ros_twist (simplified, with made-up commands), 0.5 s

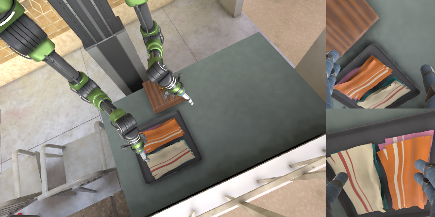R 514 -75 112, 1 1 -100, -99 14 0, 107, tips 0 -63 146, 12 62 147, -12 62 147. L 383 203 191, 0 0 -100, 76 65 0, 126, tips 0 75 145, 12 -74 147, -12 -74 147. Base. Camera 813 119 1081, -43 -1 -90, 41 89 -20

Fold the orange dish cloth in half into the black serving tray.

right_twist: {linear: {x: -0.090, y: -0.079, z: 0.047}, angular: {x: -0.01, y: 0.01, z: -0.14}}
right_gripper: {position: 0.126}
right_thumb: {thumb_x: 0.000, thumb_y: -0.019, thumb_z: 0.000}
right_index: {index_x: 0.000, index_y: 0.016, index_z: 0.000}
right_middle: {middle_x: 0.000, middle_y: 0.019, middle_z: 0.000}
left_twist: {linear: {x: 0.000, y: -0.001, z: 0.000}, angular: {x: 0.00, y: 0.00, z: 0.00}}
left_gripper: {position: 0.126}
left_thumb: {thumb_x: 0.000, thumb_y: 0.000, thumb_z: 0.000}
left_index: {index_x: 0.000, index_y: 0.000, index_z: 0.000}
left_middle: {middle_x: 0.000, middle_y: 0.000, middle_z: 0.000}
cmd_vel: {linear: {x: 0.000, y: 0.000}, angular: {z: 0.000}}
